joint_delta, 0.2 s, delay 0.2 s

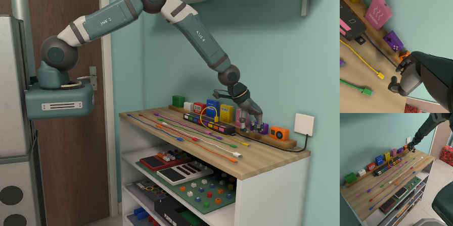R joints 12 53 86 7 -24, 696 -135 47, -7 -24 -97, 99 12 -10, 8, tips 18 30 107, 18 64 108, 6 43 74. Torso joints 712. Base. Camera 89 -1000 376, 31 92 -24, 95 -32 1

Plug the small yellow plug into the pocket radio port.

R492533516452502500t500500500m500500499 B500500500
